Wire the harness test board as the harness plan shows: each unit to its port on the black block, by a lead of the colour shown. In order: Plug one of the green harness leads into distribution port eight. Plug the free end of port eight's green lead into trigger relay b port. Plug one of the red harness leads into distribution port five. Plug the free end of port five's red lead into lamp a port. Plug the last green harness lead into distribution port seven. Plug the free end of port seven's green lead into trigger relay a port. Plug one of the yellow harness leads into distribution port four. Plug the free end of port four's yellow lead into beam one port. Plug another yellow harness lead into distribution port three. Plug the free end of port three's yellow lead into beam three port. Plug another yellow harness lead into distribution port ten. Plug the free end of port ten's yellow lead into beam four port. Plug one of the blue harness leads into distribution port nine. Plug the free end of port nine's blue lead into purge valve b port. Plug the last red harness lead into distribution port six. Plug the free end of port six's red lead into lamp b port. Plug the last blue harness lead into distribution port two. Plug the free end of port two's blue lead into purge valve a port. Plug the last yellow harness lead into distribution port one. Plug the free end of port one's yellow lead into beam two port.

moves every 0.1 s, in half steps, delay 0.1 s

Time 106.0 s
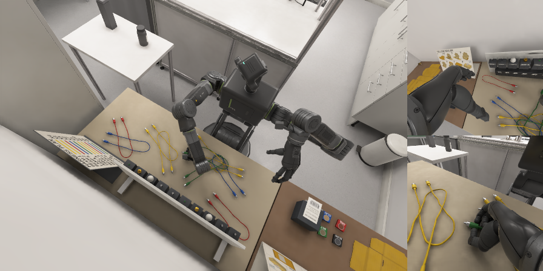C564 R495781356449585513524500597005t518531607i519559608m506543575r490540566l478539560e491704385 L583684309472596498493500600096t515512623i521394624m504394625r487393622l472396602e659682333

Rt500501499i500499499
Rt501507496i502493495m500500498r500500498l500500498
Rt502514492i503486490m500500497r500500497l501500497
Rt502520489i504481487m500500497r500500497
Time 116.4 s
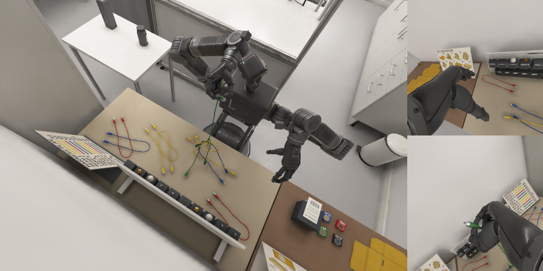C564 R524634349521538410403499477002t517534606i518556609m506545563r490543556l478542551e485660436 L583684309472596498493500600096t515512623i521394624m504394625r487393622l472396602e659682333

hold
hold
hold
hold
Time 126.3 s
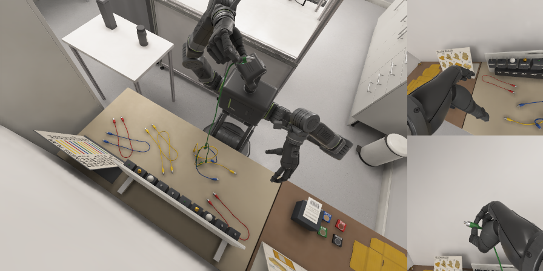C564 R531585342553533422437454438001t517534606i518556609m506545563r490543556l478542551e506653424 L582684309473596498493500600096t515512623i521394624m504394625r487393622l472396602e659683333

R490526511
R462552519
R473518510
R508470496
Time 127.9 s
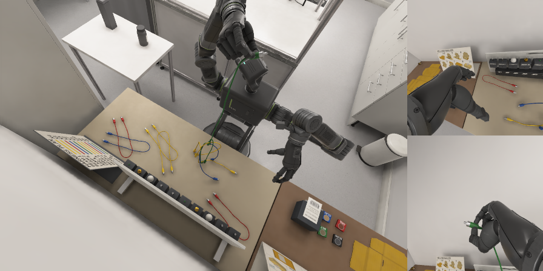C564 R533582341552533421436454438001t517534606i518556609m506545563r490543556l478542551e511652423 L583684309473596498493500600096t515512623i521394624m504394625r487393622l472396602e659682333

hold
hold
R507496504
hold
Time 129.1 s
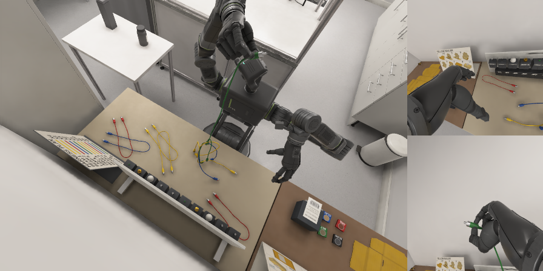C564 R534582341552533421436454438001t517534606i518556609m506545563r490543556l478542551e512651423 L583684309472596498493500600096t515512623i521394624m504394625r487393622l472396602e659683333

hold
hold
hold
hold
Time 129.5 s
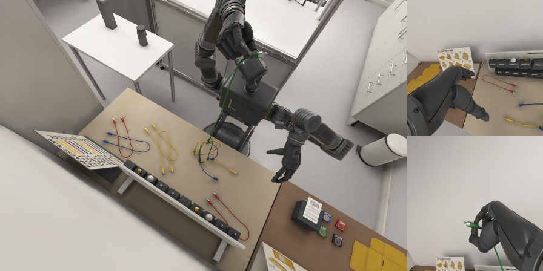C564 R534582341552533421437454438001t517534606i518556609m506545563r490543556l478542551e512651423 L583684309472596498493500600096t515512623i521394624m504394625r487393622l472396602e659683333

hold
hold
hold
hold
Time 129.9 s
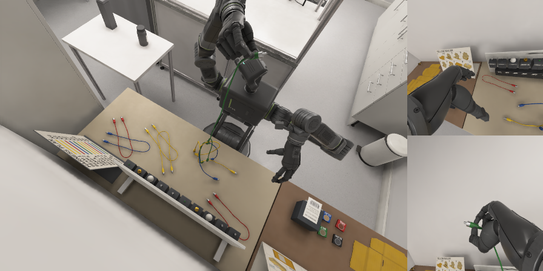C564 R534582341552533421437454438001t517534606i518556609m506545563r490543556l478542551e512651423 L583684309472596498493500600096t515512623i521394624m504394625r487393622l472396602e659683333

Rt502518490
hold
hold
hold
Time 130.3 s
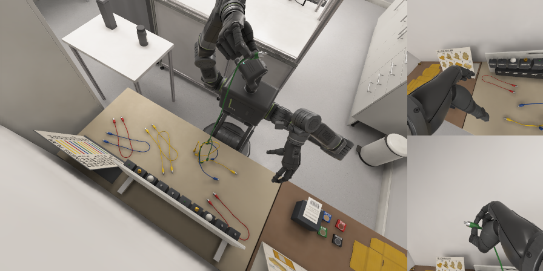C564 R534582341552533421437454438001t517534607i518556609m506545563r490543556l478542551e512651423 L583684309472596498493500600096t515512623i521394624m504394625r487393622l472396602e659683333

hold
hold
hold
R478504520501504498500
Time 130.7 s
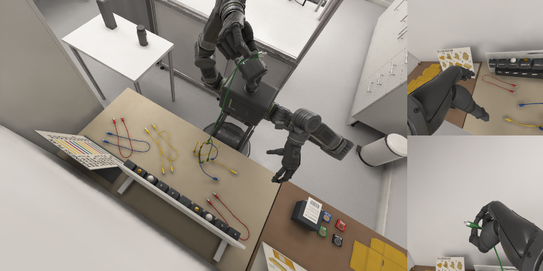C564 R534582341552533421436454438001t517534607i518556609m506545563r490543556l478542551e512651423 L583684309472596498493500600096t515512623i521394624m504394625r487393622l472396602e659683333

R455510538504508495500
R433518553506512494500
R424522561509512492500
R424526561509512492500
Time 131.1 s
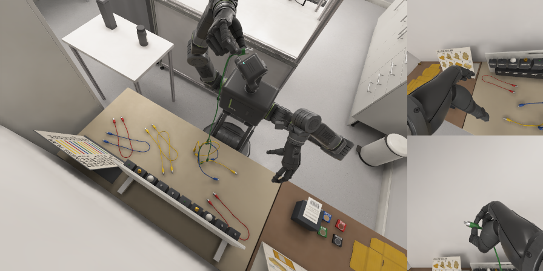C564 R524586349549534419431458441001t517534607i518556609m506545563r490543556l478542551e501653428 L583684309473596498493500600096t515512623i521394624m504394625r487393622l472396602e659682333

R427530559509512492500
R430536556509512492500
R428540556509512492500
R431546554509512492500
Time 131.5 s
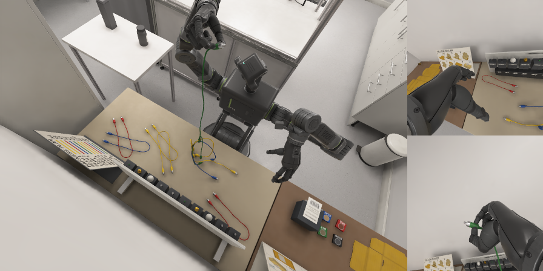C564 R510593359544535417424465445001t517534607i518556609m506545563r490543556l478542551e488658436 L583684309472596498493500600096t515512623i521394624m504394625r487393622l472396602e659683333

R433550553507512492500
R436554552507512492500
R434556549507512492500
R439560547507512492500
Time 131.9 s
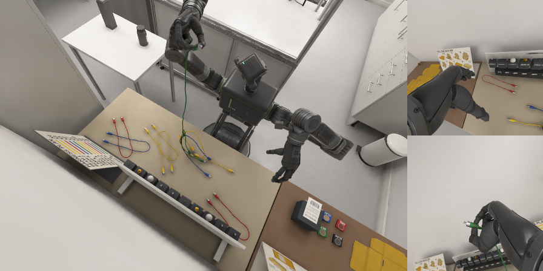C564 R497603368539536415418472450001t517534607i518556609m506545563r490543556l478542551e477665444 L583684309472596498493500600096t515512623i521394624m504394625r487393622l472396602e659683333

R440562545508510490500
R443566544508510490500
R443566542505510491500
R446572539505512491500
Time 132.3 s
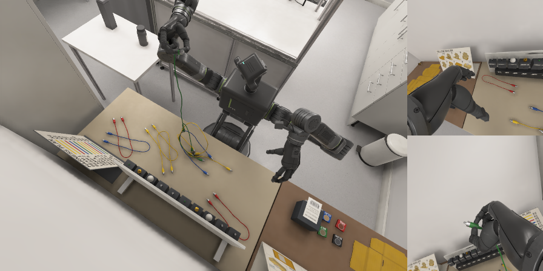C564 R485615376535537414413479455001t517534607i518556609m506545563r490543556l478542551e467675452 L583684309472596498493500600096t515512623i521394624m504394625r487393622l472396602e659683333

R449574537505512491500
R452576534505512491500
R455576533505510491500
R456578529505510491500
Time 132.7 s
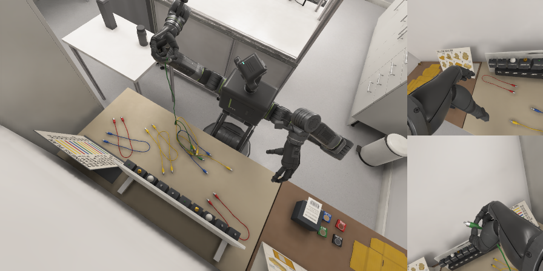C564 R475630382531537412409485462001t517534607i518556609m506545563r490543556l478542551e460686461 L583684310473596498493500600096t515512623i521394624m504394625r487393622l472396602e659683333

R456580529504512489500
R457582526504512489500
R457582526503512491500
R458584524503510491500t502516491i504481485
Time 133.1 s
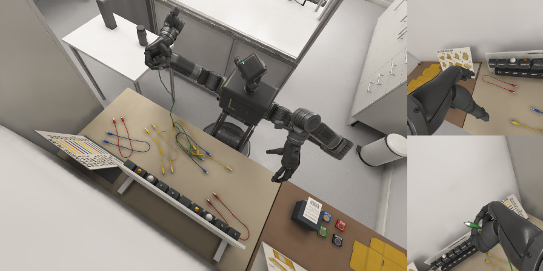C564 R466646387526537411405493469001t517534607i518556609m506545563r490543556l478542551e456699470 L583684310473596498493500600096t515512623i521394624m504394625r487393622l472396602e659683333

R461580522503510491500t502512494i504485489m500501499r500500499
R464574519503510491500t502508496i503488491
R471562516503508492500t501507497i502489492
R484536509502506494500
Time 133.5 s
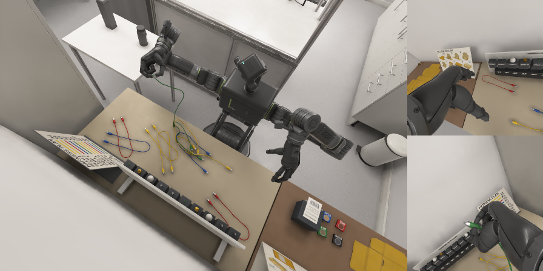C564 R459660390523537410403499475002t518533607i519556608m506546562r490543555l478542551e456709480 L582684310473596498493500600096t515512623i521394624m504394625r487393622l472396602e659683333

R494514504
hold
Rt503509495i496491494m500499501
hold
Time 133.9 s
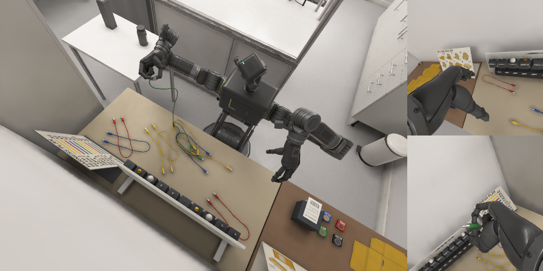C564 R458663391522537410403500476002t515533608i525555607m506546562r490543555l478542551e456711481 L583684310473596498493500600096t515512623i521394624m504394625r487393622l472396602e659683333

hold
hold
R501498498t504509495
hold
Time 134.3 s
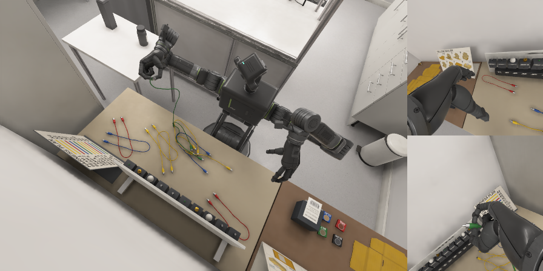C564 R458663391522537410403500476002t516533608i524555608m506545563r490543555l478542551e456711481 L583684310473596498493500600096t515512623i521394624m504394625r487393622l472396602e659683333

R501498498
hold
Rt505510494i497490493
hold
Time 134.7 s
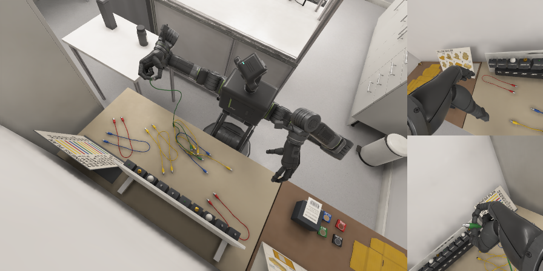C564 R458663390522537410403500476002t516533608i525555608m506545563r490543555l478542551e456711481 L583684310473596498493500600096t515512623i521394624m504394625r487393622l472396602e659683333

hold
hold
hold
hold
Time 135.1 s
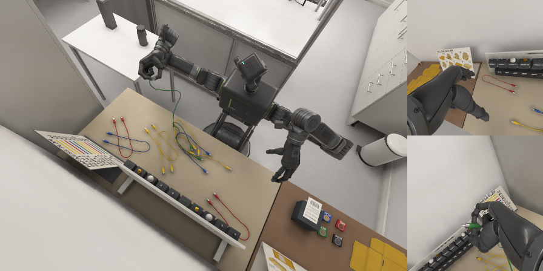C564 R458663390522537410403500476002t517533608i526555608m506545563r490543555l478542551e456711481 L583684310473596498493500600096t515512623i521394624m504394625r487393622l472396602e659683333

hold
hold
hold
Lm500502500
Li498500500m500519499r500511501l500502501
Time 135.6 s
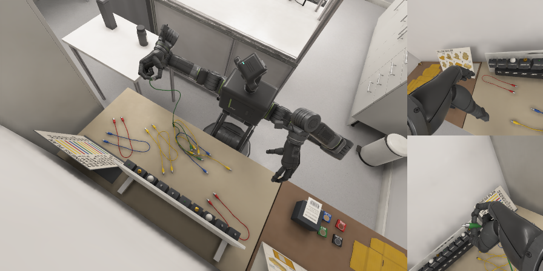C564 R458663390522537410403500476002t517533608i526555608m506545563r490543555l478542551e456711481 L583684310473596498493500600096t515512623i521394624m504394625r487393622l472396602e659683333

Li496500500m500544485r500542494l502524507
Li495500500m502555462r502563467l506554496
Rt505511493i495490494 Lm502541456r503551448l507561468
Li498500500m502517469l505539455
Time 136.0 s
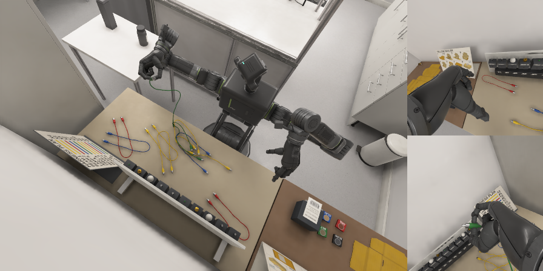C564 R458663390522537410403500476002t517533608i526555608m506545563r490543555l478542551e456711481 L583684310473596498493500600073t515512623i516395624m505452591r489457591l477450597e659683333

Ll501510465
Lm500501494l500499484
Lm500500496r500499495l500499494
Lm500500497
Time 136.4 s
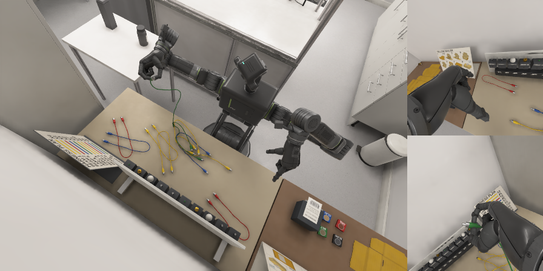C564 R458663390522537410403500476002t518533607i525556609m506545563r490543555l478542551e456711481 L583684310473596498493500600072t515512623i515395624m506456576r490461569l478461561e659683333

hold
R502496501 L500500500t500498500i500501500
R508484501 L487512508500504500500t500493502i500507502
R517466500e500474483 L466528518501510503500t500488501i500511501
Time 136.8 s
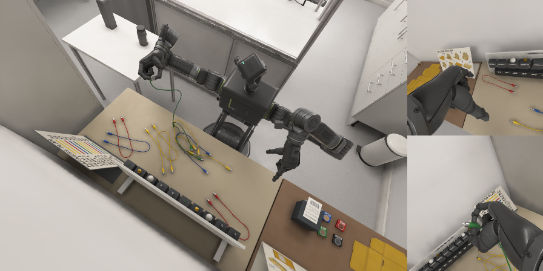C564 R458662390522537410403500476002t518533607i525556609m506545563r490543555l478542551e456710480 L582684310473596498494500600068t515510624i516397624m506456575r490460566l478461560e659683333

R524452498e500462475 L445548532501518503500t500486500i500515498
R525448496 L430560537502524505500t500489496i500512494
R525448496 L420568542502528505500t500491492i500511487
R524446498 L413570544502528505500t500489484i500511485e467510480
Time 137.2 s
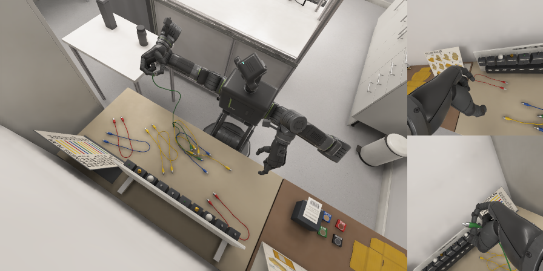C564 R462653390522537410403500476002t518533607i525556609m506545563r490543555l478542551e456703475 L569695317471595503508499600043t515494621i516415619m506456575r490460566l478461560e655685329

R524448498 L414570547502528505500t501490486i501511489
R526448498 L416570547502528505500t501489490i501509495
R526450498 L417572545502528505500t500496496i500502499
R522454497 L415570545502528505500t500497499i500503500
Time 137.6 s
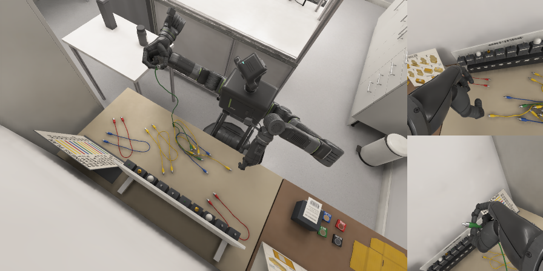C564 R466644390522537410403500476002t518533607i525556609m506545563r490543555l478542551e457695469 L552709326469595510526498597025t517481607i516427608m506456575r490460566l478461560e647688325

R515470499 L415570543502528505500t499500500
L415570545502528505500t500495499i501507498m500500498r500500498l500500498e439518481
L417570545502528507500t500498500i500501500m500500499r500500499l500500499
R503496503 L414570547502528507500t501497499i501503499
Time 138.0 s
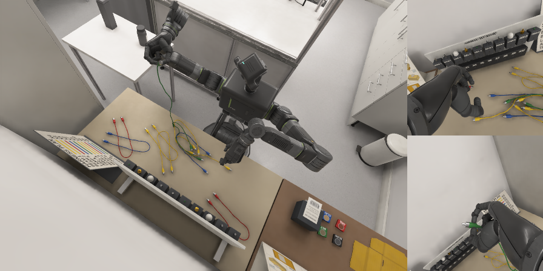C564 R468640389522537410403500476002t518533607i525556609m506545563r490543555l478542551e458692467 L535723334469594517543497590020t516478606i517431607m506456573r490460565l478461559e635691321

L415572545502528507500t501500501i500497501m500500501r500500501
L415572545502526505500
L415570545502526505500
L415568545502526505500
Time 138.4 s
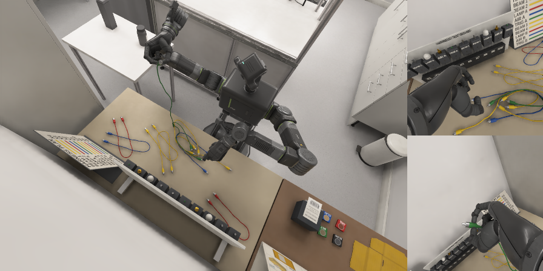C564 R468640389522537410403500476002t518533607i525556609m506545563r490543555l478542551e458692467 L519737343471592524559497581021t517478607i517429608m506456574r490460566l478461559e620698318

L415568545502528507500
L415572545502528507500t500500499e423546503
L417572543502526507500
L420574542500526506500
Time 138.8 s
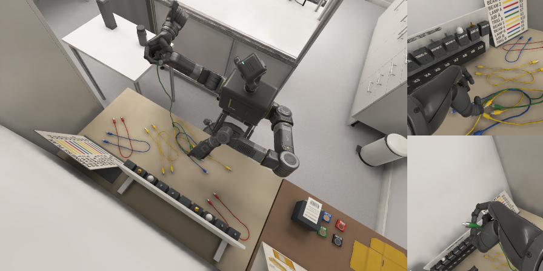C564 R468640389522537410403500476002t518533607i525556609m506545563r490543555l478542551e458692467 L502750352473591531573498569021t517478606i517428608m506456574r490460566l478461559e605707319

L426576544501522504500
L436578544501518504500
L453570539501512503500
L471556528501508503500
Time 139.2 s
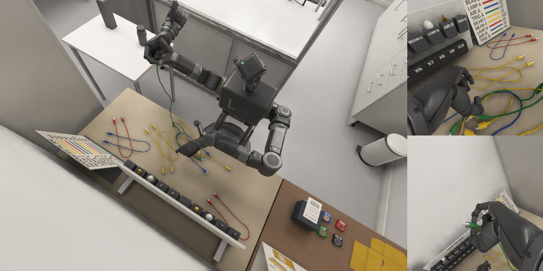C564 R467640389522537410403500476002t518533607i525556609m506545563r490543555l478542551e458692467 L489765360475590535581499559021t517478606i517428608m506456574r490460566l478461559e593717322

L487534514
L496516507
L501504503499500502500
hold
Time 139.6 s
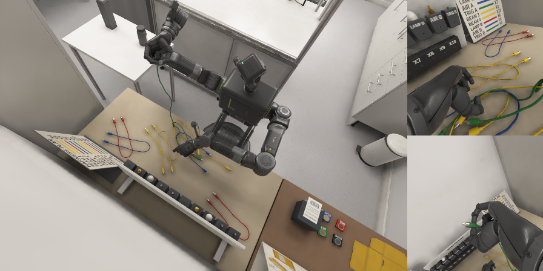C564 R468640389522537410403500476002t518533607i525556609m506545563r490543555l478542551e458691467 L487770363475590536582500557021t517478606i517428608m506456574r490460566l478461559e590721323

hold
L503496499
hold
hold
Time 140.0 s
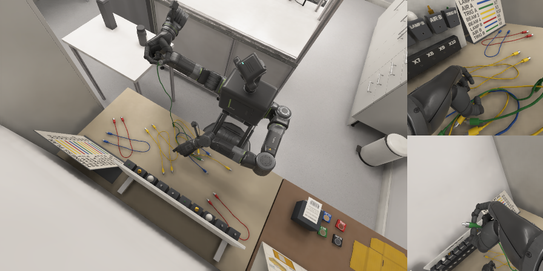C564 R468640389522537410403500476002t518533607i525556609m506545563r490543555l478542551e458692467 L487770362475590536582500557021t517478606i517428608m506456574r490460566l478461559e590721323

hold
hold
hold
hold
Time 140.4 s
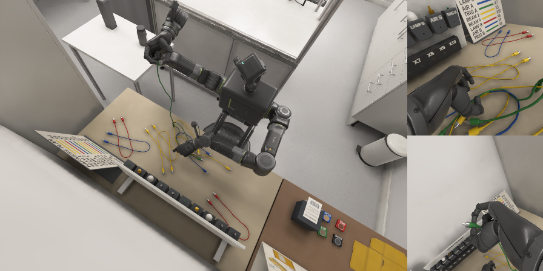C564 R468640389522537410403500476002t518533607i525556609m506545563r490543555l478542551e458692467 L487770362475590536582500557021t517478606i517428608m506456574r490460566l478461559e590721323

hold
hold
hold
hold
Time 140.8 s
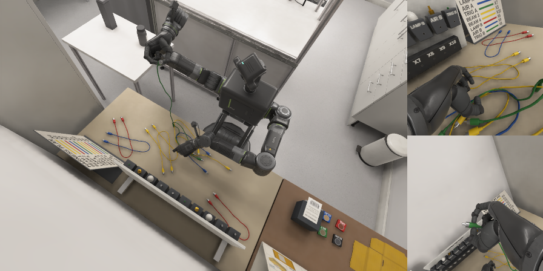C564 R468640389522537410403500476002t518533607i525556609m506545563r490543555l478542551e458692467 L487770362475590536582500557021t517478606i517428608m506456574r490460566l478461559e590721323

hold
hold
hold
hold
hold
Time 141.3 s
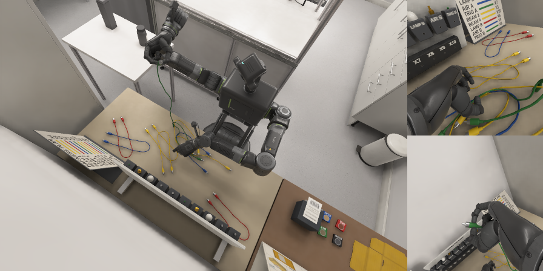C564 R468640389522537410403500476002t518533607i525556609m506545563r490543555l478542551e458692467 L487770362475590536582500557021t517478606i517428608m506456574r490460566l478461559e590721323

hold
hold
hold
hold
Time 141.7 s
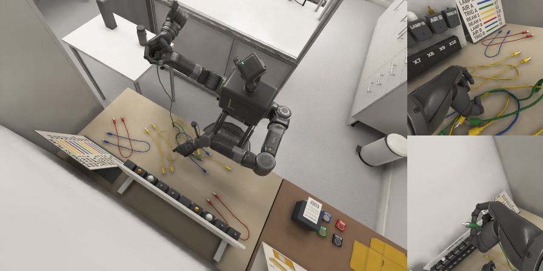C564 R468640389522537410403500476002t518533607i525556609m506545563r490543555l478542551e458692467 L487770362475590536582500557021t517478606i517428608m506456574r490460566l478461559e590721323

hold
hold
hold
hold
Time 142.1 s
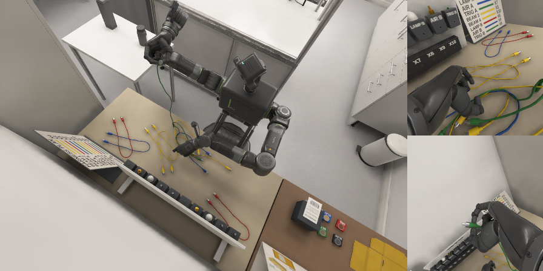C564 R468640389522537410403500476002t518533607i525556609m506545563r490543555l478542551e458692467 L487770362475590536582500557021t517478606i517428608m506456574r490460566l478461559e590721323

hold
hold
hold
hold
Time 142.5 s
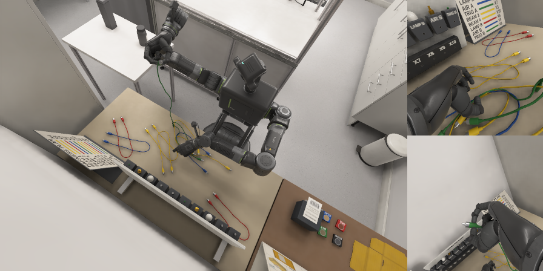C564 R468640389522537410403500476002t518533607i525556609m506545563r490543555l478542551e458692467 L487770362475590536582500557021t517478606i517428608m506456574r490460566l478461559e590721323

hold
hold
hold
hold
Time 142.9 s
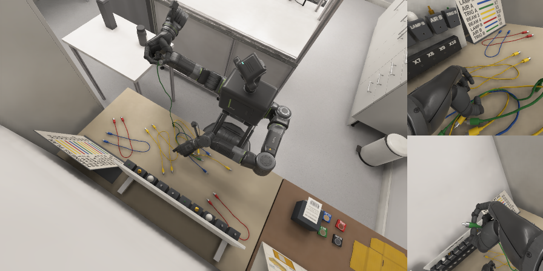C564 R468640389522537410403500476002t518533607i525556609m506545563r490543555l478542551e458692467 L487770362475590536582500557021t517478606i517428608m506456574r490460566l478461559e590721323

hold
hold
hold
hold
hold
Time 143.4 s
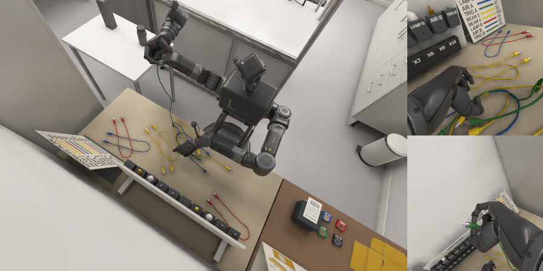C564 R468640389522537410403500476002t518533607i525556609m506545563r490543555l478542551e458692467 L487770362475590536582500557021t517478606i517428608m506456574r490460566l478461559e590721323

L494512513500498500500
L485526525
L480538533500496500500
L481538531
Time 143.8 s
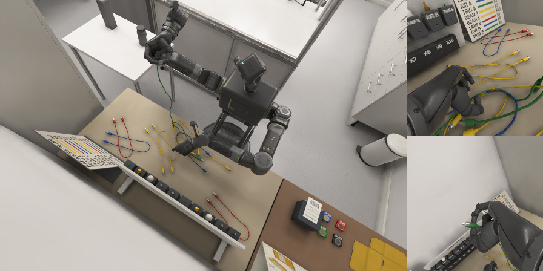C564 R468640389522537410403500476002t518533607i525556609m506545563r490543555l478542551e458692467 L485774366475590536581500558021t517478606i517428608m506456574r490460566l478461559e587723324

L488538523499496502500
L495534513
L501520503
L502508501
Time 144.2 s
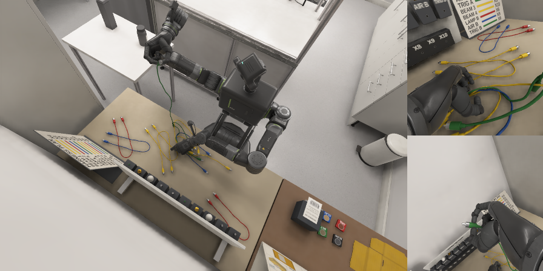C564 R468640389522537410403500476002t518533607i525556609m506545563r490543555l478542551e458692467 L483781369474590535580500560021t517478606i517428608m506456574r490460566l478461559e584728326

hold
hold
L502496501
hold
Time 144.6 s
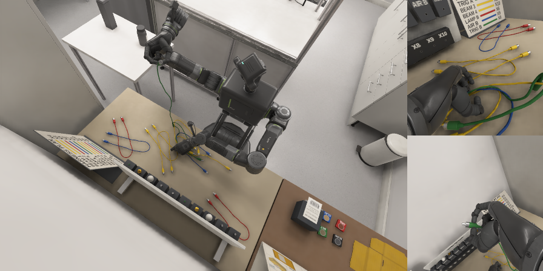C564 R468640389522537410403500476002t518533607i525556609m506545563r490543555l478542551e458692467 L483781369474590535580500560021t517478606i517428608m506456574r490460566l478461559e584728326

hold
L504494501
hold
hold
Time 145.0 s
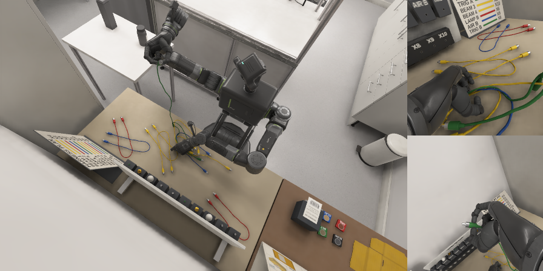C564 R468640389522537410403500476002t518533607i526556609m506545563r490543555l478542551e458692467 L483781369474590535580500560021t517478606i517428608m506456574r490460566l478461559e584728326

hold
hold
hold
hold
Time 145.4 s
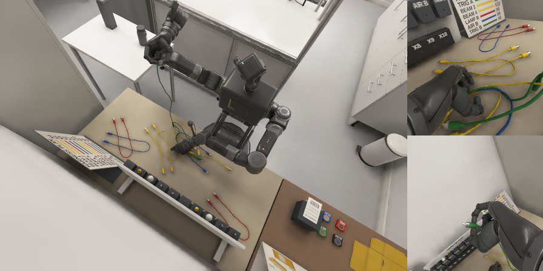C564 R468640389522537410403500476002t518533607i526556609m506545563r490543555l478542551e458692467 L483781369474590535580500560021t517478606i517428608m506456574r490460566l478461559e584728326

hold
hold
hold
Lt500496500i500504500
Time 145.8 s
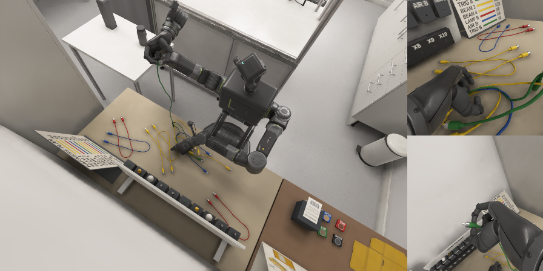C564 R468640389522537410403500476002t518533607i525556609m506545563r490543555l478542551e458692467 L483781369474590535580500560021t517478606i517428608m506456574r490460566l478461559e584728326

Lt500495500i500505500
Li500505500
Li500505500
Lt500499500i501505500
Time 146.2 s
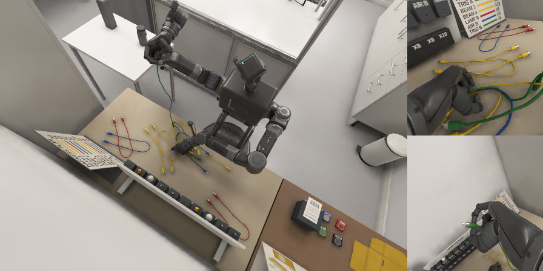C564 R468640389522537410403500476002t518533607i526556609m506545563r490543555l478542551e458692467 L483781369474590535580500560013t517473606i517434608m506456574r490460566l478461559e584728326

Lt500498500i500505500
Lt501497500i501505500
Lt500496500i500505500
Lt500496500i501505500
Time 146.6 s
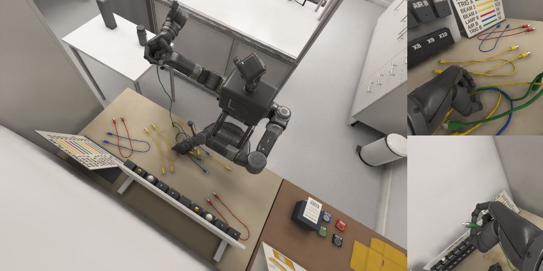C564 R468640389522537410403500476002t518533607i526556609m506545563r490543555l478542551e458692467 L483781369474590535580500560007t518470606i518440608m506456574r490460566l478461559e584728326

Lt500497500i501505500
Lt500497500i501506500
Lt500497500i500505499
Lt500497500i500505499
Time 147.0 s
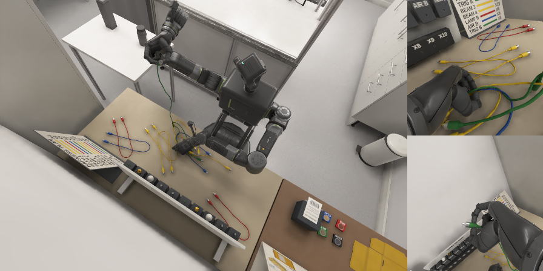C564 R468640389522537410403500476002t518533607i526556609m506545563r490543555l478542551e458692467 L483781369474590535580500560000t517466606i519446608m506456574r490460566l478461559e584728326

Lt500496500i500505499
Lt500496500i501505499
Lt500496500i501505498
Lt500495500
